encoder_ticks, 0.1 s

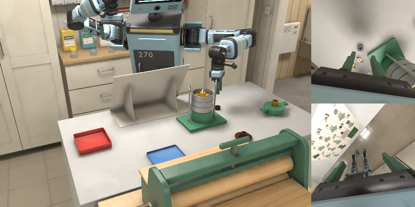R joints 138 34 -76 98 -60 114 -107, 402 -160 397, 0 0 -100, 0 -100 0, 110. L joints 132 76 -114 118 88 -88 -63, 408 416 122, 4 11 -99, 97 -24 1, 45. Torso joints 460. Base. Camera 1927 348 794, -88 -16 -45, -18 98 -2
3620,2436,1183,3158,1364,3349,833,110,3553,2918,755,3389,3045,1044,1326,45,460,0,0,2048

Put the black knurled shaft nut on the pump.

3621,2436,1183,3157,1365,3350,833,110,3479,2935,740,3372,3034,1127,1441,45,460,0,0,2048
